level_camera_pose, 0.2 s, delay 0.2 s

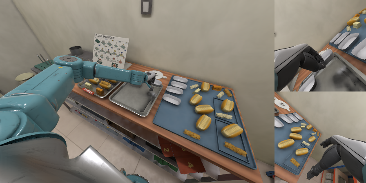R 460 222 97, 0 100 0, 52 0 85, 96, tips 15 -12 123, 21 106 124, 4 106 125. L 102 410 509, 21 93 30, -52 37 -77, 0, tips 15 -41 124, 21 -55 125, 4 -55 125. Base. Head 32 44. Camera 494, 0 69 72, 100 0 0
R615556274500600500552500585096t500500500i500500500m500500500 L525603377521593530448537423000t500500500i500500500m500500500 B500500500 E500500

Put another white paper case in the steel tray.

L525605378521593531448538423000t500496499i500502499m500501499 E499500
